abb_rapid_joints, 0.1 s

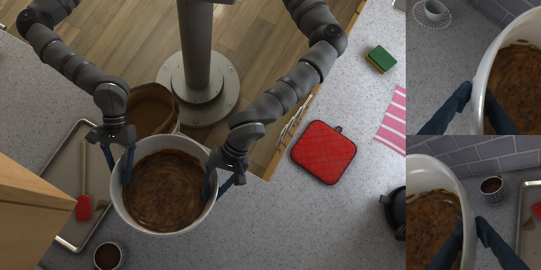R joints 90 34 -85 93 63 -71 -80, 767 -125 1115, 83 13 -54, -3 -96 -27, 5. L joints 101 31 -96 74 99 -60 -117, 785 130 1113, 63 -28 -73, -12 -96 26, 6. Camera 883 115 2120, -26 -2 -97, -10 100 0
T_ROB_R: MoveAbsJ [90.1,34.5,-84.7,93.0,62.5,-71.5,-80.5], vmax, fine, tool0;
T_ROB_R: g_MoveTo 5.1;
T_ROB_L: MoveAbsJ [101.5,31.1,-96.5,74.4,99.3,-60.4,-116.5], vmax, fine, tool0;
T_ROB_L: g_MoveTo 6.4;

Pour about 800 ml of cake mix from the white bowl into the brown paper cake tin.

T_ROB_R: MoveAbsJ [89.2,44.6,-83.1,107.2,50.2,-73.7,-71.8], vmax, fine, tool0;
T_ROB_R: g_MoveTo 0.0;
T_ROB_L: MoveAbsJ [104.0,32.3,-96.9,86.9,82.1,-53.8,-102.1], vmax, fine, tool0;
T_ROB_L: g_MoveTo 0.1;
